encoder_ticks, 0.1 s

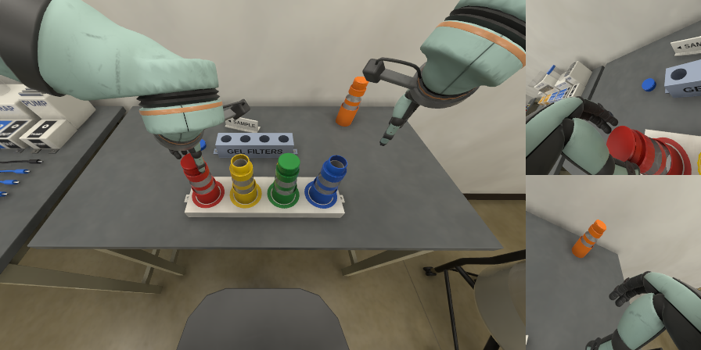R joints 146 81 -116 129 -127 105 -103, 449 -254 210, 0 0 -100, 76 -65 0, 58, tips 12 4 104, 18 74 105, 4 75 105. L joints 148 55 -115 130 -112 101 -70, 409 146 167, -1 0 -100, -64 -77 0, 53, tips 12 -6 105, 18 -73 105, 3 -71 105. Torso joints 190. Base. Head 0 43. Camera 174 -1 439, 58 0 -81, 0 -100 0
3714,2972,731,3520,608,3238,871,58,12,4,104,18,74,105,4,75,105,3735,2669,735,3528,772,3194,1248,53,12,-6,105,18,-73,105,3,-71,105,190,0,0,2048,2048,2538

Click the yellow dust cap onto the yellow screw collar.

3713,2972,731,3520,608,3238,872,58,12,4,104,19,74,105,4,75,106,3735,2670,735,3528,772,3195,1247,55,13,-5,105,18,-74,105,3,-74,105,190,0,0,2048,2048,2538
